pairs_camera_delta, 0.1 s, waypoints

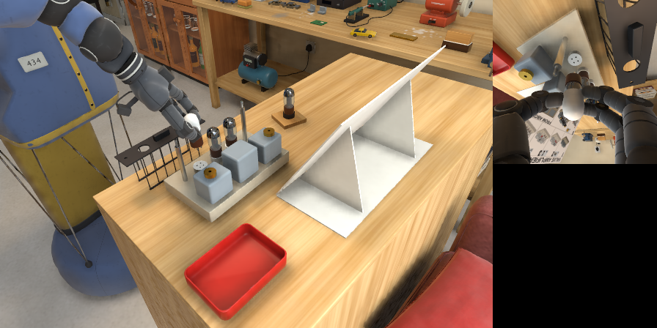R -117 -82 795, 55 53 64, -30 -59 75, 23, tips 0 -27 158, 15 19 161, -15 17 161. Camera 593, -7 -77 -63

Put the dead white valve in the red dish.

position x=-2 y=-25 z=-21 rotation rx=-0.2 ry=+0.0 rz=+0.1 grip=-15 thumb thumb_x=+0 thumb_y=+14 thumb_z=-6 index index_x=+0 index_y=-16 index_z=-8 middle middle_x=+0 middle_y=-12 middle_z=-6
